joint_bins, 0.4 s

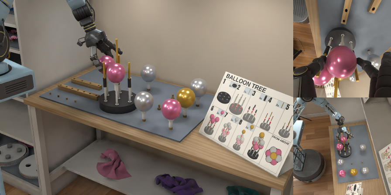R joints -28 40 -14 111 -29 33 23, 688 73 224, 14 -40 -91, 94 34 -1, 88, tips 0 -58 176, 30 121 161, 0 53 178, -30 123 159. Torso joints 610. Camera -535 -1323 910, 67 61 -43, 68 -74 0

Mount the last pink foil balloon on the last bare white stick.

128 128 128 128 128 128 128 178 128 124 128 128 130 125 128 134 128 128 129 127 128
